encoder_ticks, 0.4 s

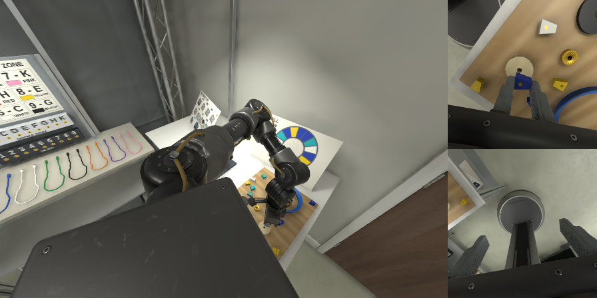R joints 116 11 -89 143 -72 20 -134, 304 -89 332, 0 0 -100, 0 -100 0, 110. L joints 83 40 -115 126 -67 -21 132, 362 260 77, -2 -2 -100, 65 76 -3, 24. Torso joints 856. Base. Head 67 41. Camera 83 77 720, 29 69 -66, 92 -39 0
3373,2169,1039,3679,1229,2276,528,110,2987,2507,736,3486,1285,1813,3547,24,856,0,0,2048,2811,2516

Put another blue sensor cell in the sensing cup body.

3374,2168,1040,3679,1229,2277,529,110,3008,2769,722,3478,1322,1874,3247,16,855,0,0,2048,2811,2516
